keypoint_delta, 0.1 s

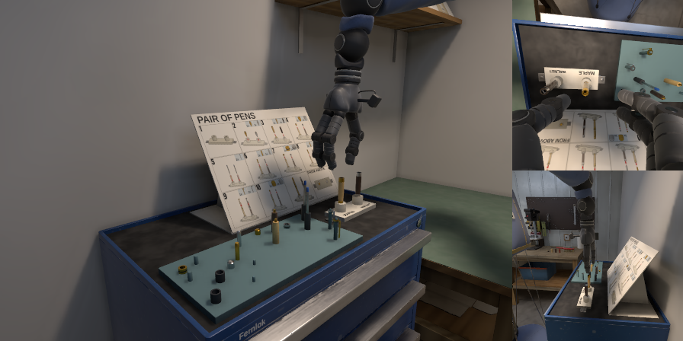R 196 159 774, -9 100 -3, -75 -9 -66, 74, tips 0 -55 177, 15 41 178, -15 42 178. Base. Camera 312, -1 23 97, 100 2 0

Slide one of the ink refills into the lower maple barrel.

R489501486476499483504496508t500510500i500488500m500488500 B500500500
